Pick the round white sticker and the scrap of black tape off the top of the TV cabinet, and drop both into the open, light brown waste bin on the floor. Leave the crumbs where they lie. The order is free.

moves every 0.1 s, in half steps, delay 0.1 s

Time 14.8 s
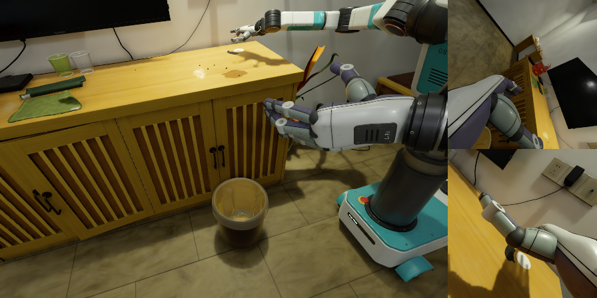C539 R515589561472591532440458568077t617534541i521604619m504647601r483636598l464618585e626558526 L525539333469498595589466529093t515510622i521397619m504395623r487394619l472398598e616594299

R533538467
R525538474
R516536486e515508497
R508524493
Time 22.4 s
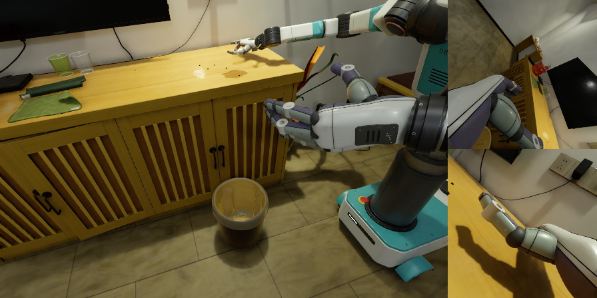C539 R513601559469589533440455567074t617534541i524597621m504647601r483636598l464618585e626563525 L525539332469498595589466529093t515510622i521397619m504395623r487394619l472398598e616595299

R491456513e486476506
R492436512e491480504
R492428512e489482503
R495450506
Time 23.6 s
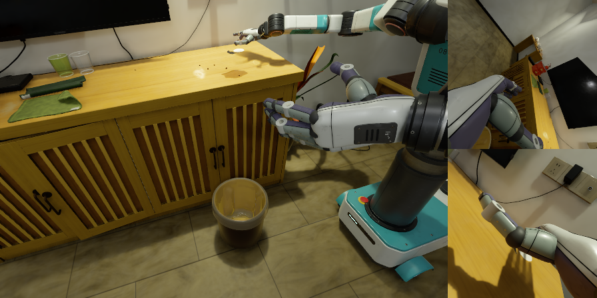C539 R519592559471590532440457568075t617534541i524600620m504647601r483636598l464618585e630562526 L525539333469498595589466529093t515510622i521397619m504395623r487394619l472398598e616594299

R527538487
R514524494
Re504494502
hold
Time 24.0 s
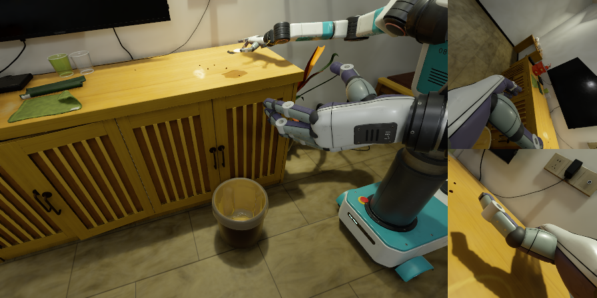C539 R524599556471590532440457568075t617534541i524600620m504647601r483636598l464618585e636566524 L525539333469498595589466529093t515510622i521397619m504395623r487394619l472398598e616594299

hold
R477524527
R457544548
R468532535
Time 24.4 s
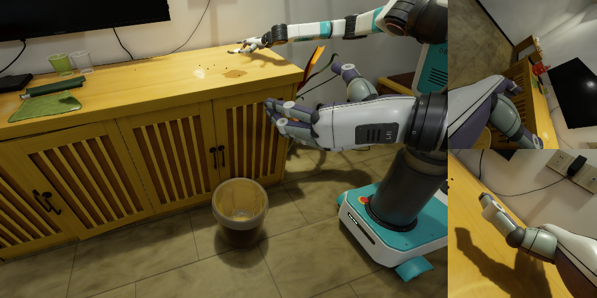C539 R520602560471590532440457568076t617534541i524601620m504647601r483636598l464618585e634565525 L525539332469498595589466529093t515510622i521397619m504395623r487394619l472398598e616594299

R493524517
hold
hold
R496504512
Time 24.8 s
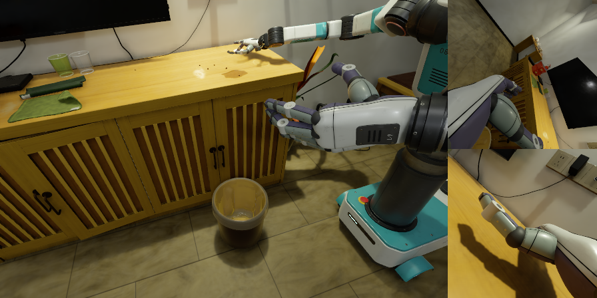C539 R518603562469589533441454566076t617534541i524601620m504647601r483636598l464618585e630565525 L526539332469498595589466529093t515510622i521397619m504395623r487394619l472398598e617594299

R492484516
R489470517
R491458513e485474508
R492436512e487474507
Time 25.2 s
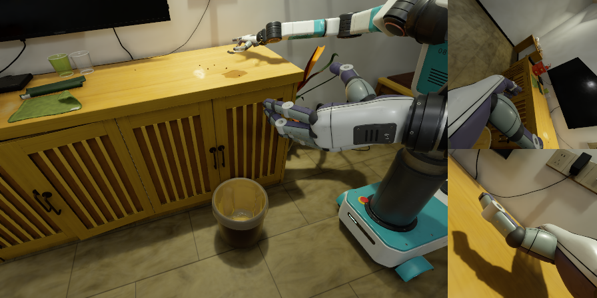C539 R516598565471590532440457567075t617534541i524600620m504647601r483636598l464618585e628563525 L525539333469498595589466529093t515510622i521397619m504395623r487394619l472398598e616595299

R492426512e488480505
R494450508e489486503
hold
R500498500
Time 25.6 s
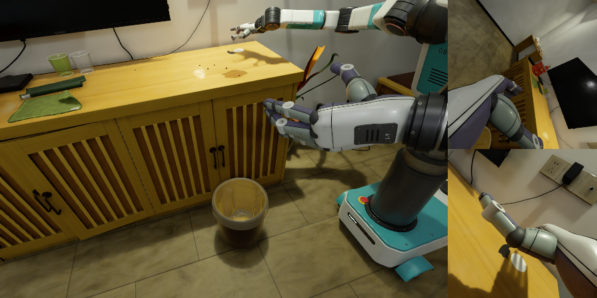C539 R515587567471591531440458568075t617534541i524600620m504647601r483636598l464618585e626559526 L525539332469498595589466529093t515510622i521397619m504395623r487394619l472398598e616594299

hold
R502500496
R508514484
R517526471
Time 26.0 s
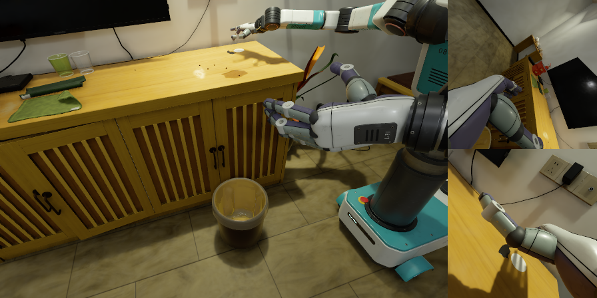C539 R515587566471590532440457568075t617534541i524600620m504647601r483636598l464618585e626559526 L525539333469498595589466529093t515510622i521397619m504395623r487394619l472398598e616594299

R521534464
R520538461
R516538470
R509536482e510506498
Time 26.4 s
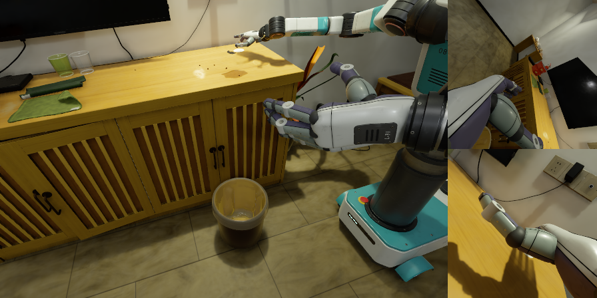C539 R519594559471590532440457568075t617534541i524600620m504647601r483636598l464618585e631563525 L525539333469498595589466529093t515510622i521397619m504395623r487394619l472398598e616594299

R505524491
hold
hold
R502498501
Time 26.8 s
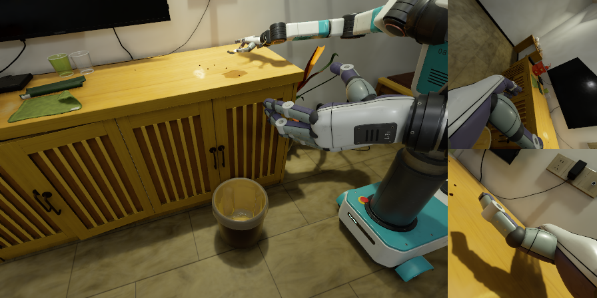C539 R520599556471590532440457568075t617534541i524600620m504647601r483636598l464618585e632564525 L525539332469498595589466529093t515510622i521397619m504395623r487394619l472398598e616595299

R497502505
R477524527
R459544544
R471532534
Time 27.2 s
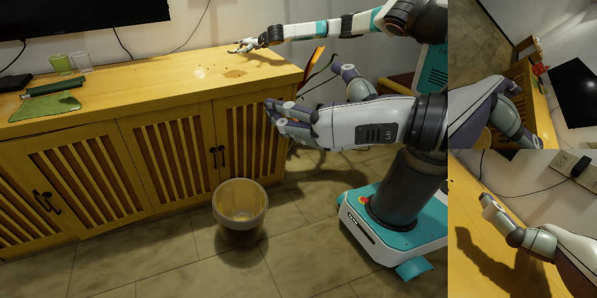C539 R516602560471590532440457567076t617534541i524601620m504647601r483636598l464618585e630564525 L525539332469498595589466529093t515510622i521397619m504395623r487394619l472398598e616595299

hold
R497528514
hold
R498526512
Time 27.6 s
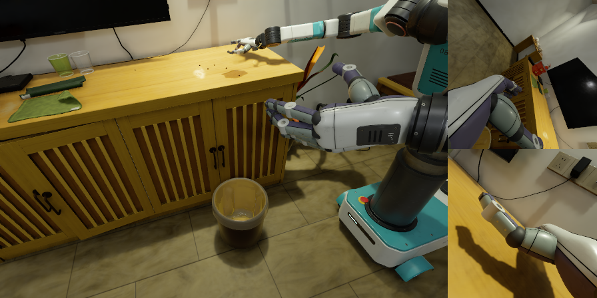C539 R514602562468589534441454566073t617534541i523596621m504647601r483636598l464618585e626564525 L526539332469498595589466529093t515510622i521397619m504395623r487394619l472398598e616595299

R493510517
R489492521
R487476520e478472507
R489460517e483470507
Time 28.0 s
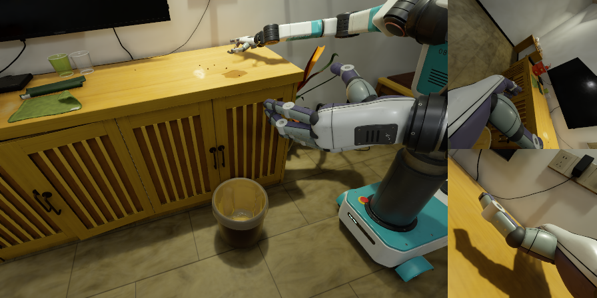C539 R513600565470590533440456567074t617534541i524597621m504647601r483636598l464618585e625563525 L525539332469498595589465529093t515510622i521397619m504395623r487394619l472398598e616595299

R489434512
R491428513
R495452506
R500482500
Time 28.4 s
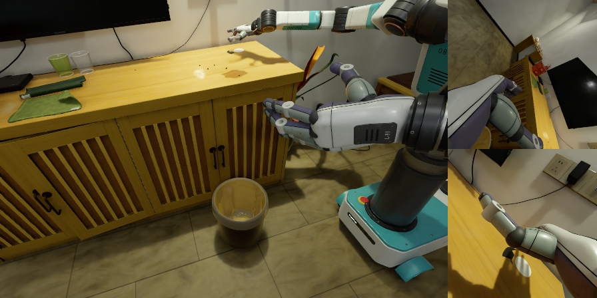C539 R510587567471590531440457568075t617534541i524600620m504647601r483636598l464618585e622558526 L525539333469498595589466529093t515510622i521397619m504395623r487394619l472398598e616594299

R500498500
hold
hold
hold
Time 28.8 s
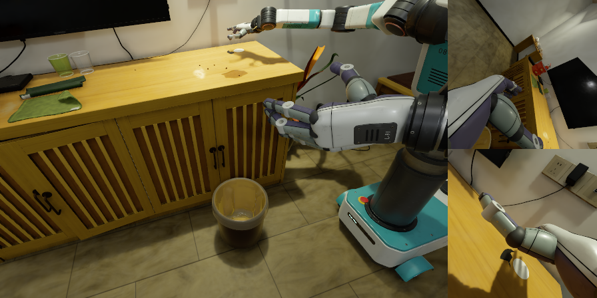C539 R510586567472591532440457568075t617534541i524600620m504647601r483636598l464618585e622557526 L525539333469498595589466529093t515510622i521397619m504395623r487394619l472398598e616594299

R511514483
R520528465
R524534458
R524536458e526512498
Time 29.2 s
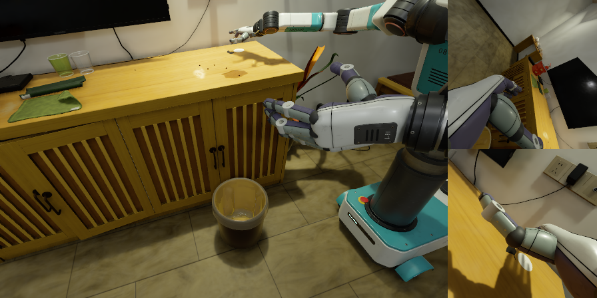C539 R513590564471590532440457568075t617534541i524600620m504647601r483636598l464618585e624560526 L525539333469498595589466529093t515510622i521397619m504395623r487394619l472398598e616594299

R519538467
R513538480
R506524489
hold
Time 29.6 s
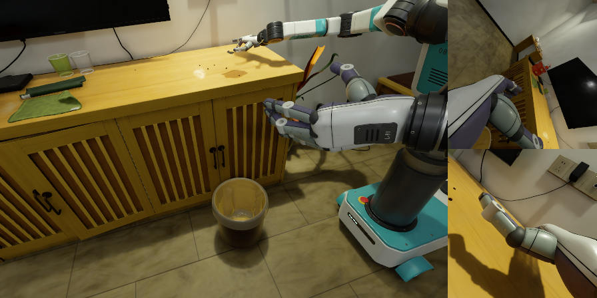C539 R517598556471590532440457568075t617534541i524600620m504647601r483636598l464618585e629563525 L525539332469498595589466529093t515510622i521397619m504395623r487394619l472398598e616594299

hold
hold
R477524527
R457546548
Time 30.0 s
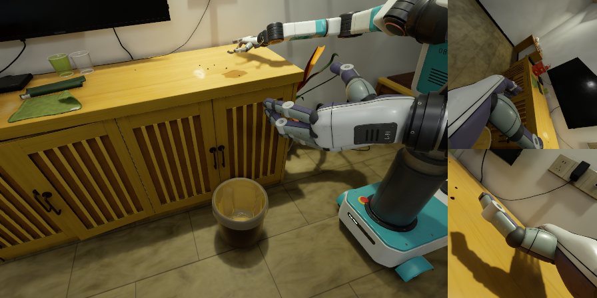C539 R517599556471590532440457568075t617534541i524600620m504647601r483636598l464618585e629563525 L525539332469498595589466529093t515510622i521397619m504395623r487394619l472398598e616594299

R468534535
R493528519
hold
hold
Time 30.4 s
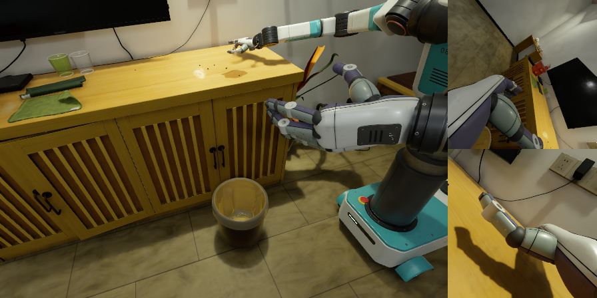C539 R511601561468589534441454566072t617534541i522593622m504647601r483636598l464618585e623562525 L526539332469498595589466529093t515510622i521397619m504395623r487394619l472398598e617594299

R493514517
R488494523
R487480525e481472506
R489460517
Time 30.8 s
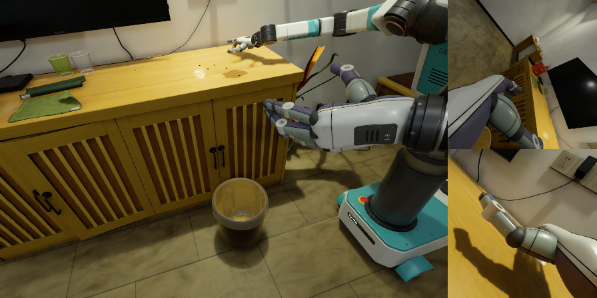C539 R510600564470590533440456567074t617534541i524597621m504647601r483636598l464618585e622561525 L525539332469498595589465529093t515510622i521397619m504395623r487394619l472398598e616595299

R487436511
R489426512
R495450506
hold
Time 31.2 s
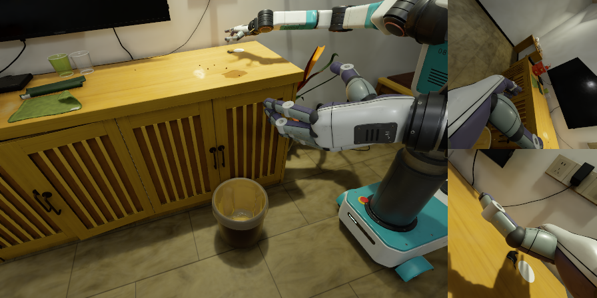C539 R507588567471590532440457568075t617534541i524600620m504647601r483636598l464618585e619557526 L525539333469498595589466529093t515510622i521397619m504395623r487394619l472398598e616595299

hold
hold
Rt500501499m500501499l499501499
Rt499494510i499501500m500496504r500499501
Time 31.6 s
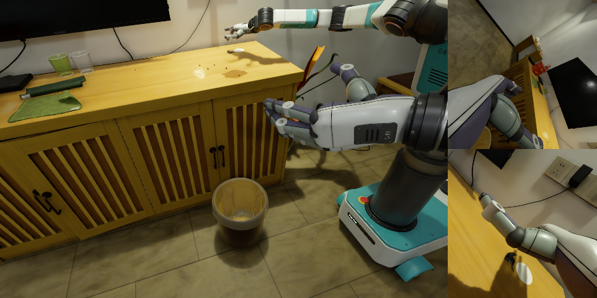C539 R507586567472591532440457568075t617534541i524600620m504647601r483636598l464618585e618556526 L525539333469498595589466529093t515510622i521397619m504395623r487394619l472398598e616595299

R502498501t487477538i496502499m499467521r501485512l501494506
Rt464466560i493503499m500416515r503436518l506465519
R500500500t436466561i494503498m502402484r506409496l513433509
Rt419478542i496502499m503431470r507419467l515429485
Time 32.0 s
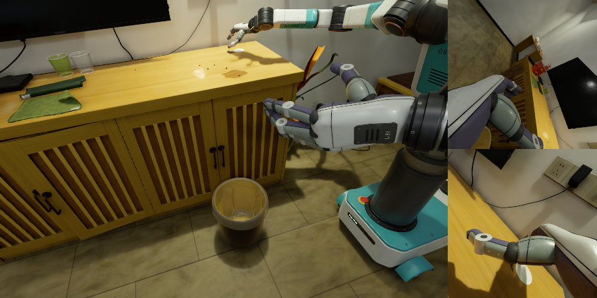C539 R507586567471590532440457568079t604511580i520602620m503608623r484613614l465607594e619556526 L525539333469498595589466529093t515510622i521397619m504395623r487394619l472398598e616595299

Rt439490519r504458463l508451472
Rt466498505i499500500m501493491r502487478l510480476
Rt485501501m500496493r501497491
Rt491502500i499498501m500497493l503499494
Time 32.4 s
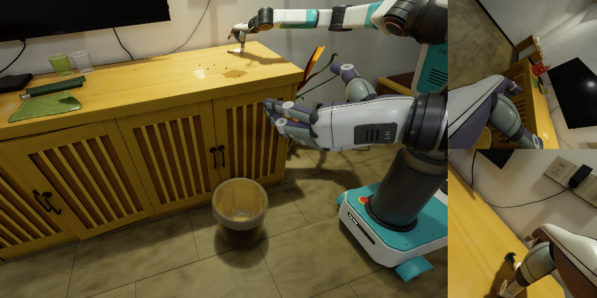C539 R507586567471590532440457568067t522490622i516604619m506538593r491532581l480533575e618556526 L525539332469498595589466529093t515510622i521397619m504395623r487394619l472398598e616595299

R497500505496500495500t495506500i500495502
R493500510491500491500t498509500i500493502
R490500511489500490500t500510500i500491502
R490500511488500492500t500509499i500491501
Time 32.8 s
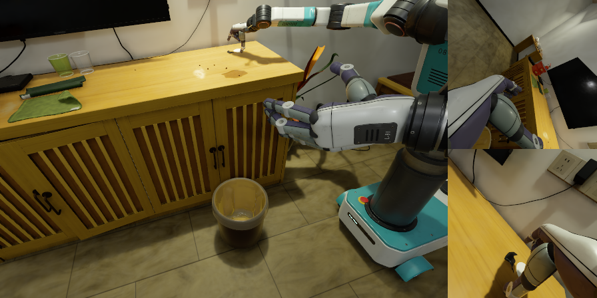C539 R506587568475593528438463569055t515497622i516597620m506536587r491532578l481532571e616555526 L525539332469498595589466529093t515510622i521397619m504395623r487394619l472398598e616595299

R490500511488500492500t500510493i500491496
R490500511489500490500t500511487i500491491
R491500509491500491500t500509487i500491486
R491500509491500491500t501509491i501491488
